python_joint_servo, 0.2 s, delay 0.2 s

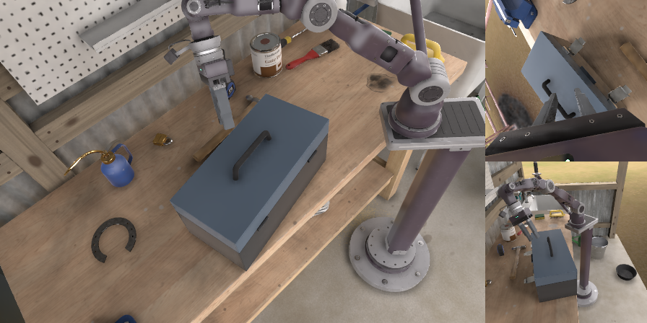R joints 4 48 23 38 13 99 -12, 587 106 256, -14 48 -87, 39 -78 -49, 40. Camera 429 665 871, 15 -57 -81, -99 -6 -14
arm.servo_j([0.074, 0.835, 0.401, 0.659, 0.229, 1.725, -0.204])
arm.gripper.move(0.040)

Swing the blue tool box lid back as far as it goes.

arm.servo_j([0.087, 0.846, 0.496, 0.780, 0.222, 1.811, -0.566])
